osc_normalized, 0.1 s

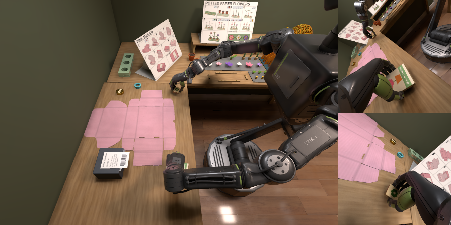R 549 -234 818, 2 -2 -100, 94 -33 3, 33, tips 15 22 124, 21 70 126, 4 70 125, -13 69 122, -28 67 110. L 565 291 818, 4 -1 -100, 19 98 0, 65, tips 15 -6 125, 21 -87 126, 4 -87 125, -13 -87 122, -27 -83 109. Base. Camera 619 548 1533, -2 -63 -77, -100 0 2

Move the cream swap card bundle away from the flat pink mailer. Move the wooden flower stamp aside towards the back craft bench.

[0.082, -0.072, 0.011, -0.003, 0.001, 0.071, 0.61, 0.000, 0.000, 0.000, 0.000, 0.000, 0.000, 0.000, 0.000, 0.000, 0.000, 0.000, 0.000, 0.000, 0.000, 0.000, 0.012, 0.090, 0.008, -0.001, 0.001, 0.057, -0.06, 0.000, 0.000, 0.000, 0.000, 0.000, 0.000, 0.000, 0.000, 0.000, 0.000, 0.000, 0.000, 0.000, 0.000, 0.000, 0.000, 0.000, 0.000]
